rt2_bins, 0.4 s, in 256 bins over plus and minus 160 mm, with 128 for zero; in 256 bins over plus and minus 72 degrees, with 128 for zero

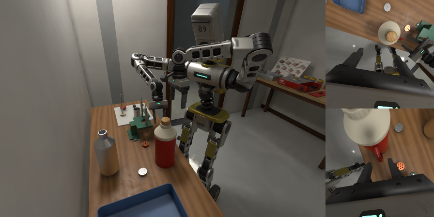R 369 -98 209, 26 40 -88, 82 -57 -2, 46. L 407 61 410, -1 0 -100, -34 -94 0, 90. Base. Camera 951 494 753, -63 -61 -48, -70 71 1

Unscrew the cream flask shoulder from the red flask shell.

0 126 125 118 129 126 135 148 142 93 74 128 129 112 56 128 128 128
